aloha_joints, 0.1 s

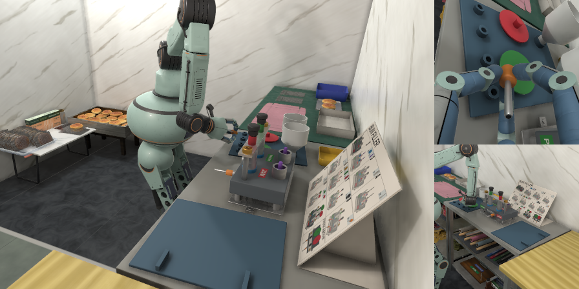R joints 52 53 126 64 70 -105, 301 -81 95, 39 83 -39, 92 -35 18, 13, tips 0 -13 146, 14 8 146, -12 7 146. Torso joints 313. Base. Camera 605 -1171 543, -29 86 -41, 94 34 5
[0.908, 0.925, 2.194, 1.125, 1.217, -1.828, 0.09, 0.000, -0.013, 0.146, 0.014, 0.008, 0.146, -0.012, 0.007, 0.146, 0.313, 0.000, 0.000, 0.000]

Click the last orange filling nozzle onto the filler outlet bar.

[1.079, 1.103, 2.253, 1.361, 1.388, -2.042, 0.00, 0.000, 0.006, 0.134, -0.011, -0.006, 0.129, 0.013, -0.008, 0.128, 0.313, 0.000, 0.000, 0.000]
